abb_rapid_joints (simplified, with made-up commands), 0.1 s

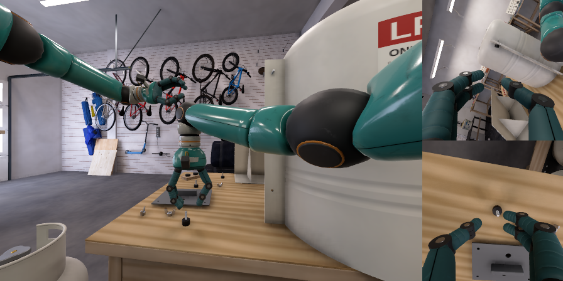R joints 111 -4 -40 49 46 -105 -46, 524 184 682, 0 0 -100, -34 94 0, 34, tips 0 -26 146, 12 25 146, -12 25 147. L joints 137 82 -112 57 -155 -88 -74, 630 265 1027, 6 -100 1, -36 -3 -93, 28, tips 0 23 146, 12 -22 147, -12 -22 146. Torso joints 249. Base. Head 16 0. Camera 170 24 846, 96 27 0, 27 -96 0
T_ROB_R: MoveAbsJ [111.2,-4.2,-40.3,48.5,46.5,-104.9,-46.1], v10, fine, tool0;
T_ROB_R: g_MoveTo 34.3;
T_ROB_R: Set_thumb [0.0,-26.3,145.7];
T_ROB_R: Set_index [11.5,25.1,146.4];
T_ROB_R: Set_middle [-11.5,25.1,146.6];
T_ROB_L: MoveAbsJ [137.1,81.9,-112.0,56.7,-154.7,-87.7,-74.3], v10, fine, tool0;
T_ROB_L: g_MoveTo 27.5;
T_ROB_L: Set_thumb [0.0,22.9,145.6];
T_ROB_L: Set_index [11.5,-21.8,146.6];
T_ROB_L: Set_middle [-11.5,-21.6,146.4];
Set_torso [248.8];
Set_base [0.0,0.0,0.0];
Set_head [15.7,-0.1];

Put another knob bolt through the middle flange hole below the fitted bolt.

T_ROB_R: MoveAbsJ [111.1,-4.6,-40.4,48.2,46.2,-104.4,-45.9], v20, fine, tool0;
T_ROB_R: g_MoveTo 31.1;
T_ROB_R: Set_thumb [0.0,-23.3,144.7];
T_ROB_R: Set_index [11.5,24.1,146.4];
T_ROB_R: Set_middle [-11.5,23.1,146.6];
T_ROB_L: g_MoveTo 27.3;
T_ROB_L: Set_thumb [0.0,22.7,145.4];
T_ROB_L: Set_index [11.5,-21.6,146.6];
T_ROB_L: Set_middle [-11.5,-21.4,146.5];
Set_base [-0.2,0.0,0.0];
